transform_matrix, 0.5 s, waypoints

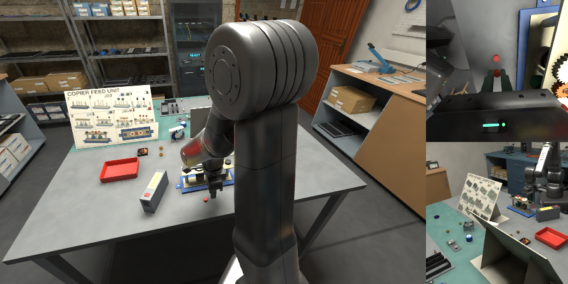R 278 285 42, -1 0 -100, 71 71 -1, 15. Base. Camera -96 48 625, 67 42 -61, 53 -85 0
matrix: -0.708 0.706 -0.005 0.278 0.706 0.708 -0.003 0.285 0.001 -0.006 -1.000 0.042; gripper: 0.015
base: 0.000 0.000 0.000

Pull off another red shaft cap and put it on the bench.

matrix: -0.708 0.706 -0.005 0.278 0.706 0.708 -0.002 0.285 0.002 -0.005 -1.000 0.015; gripper: 0.028
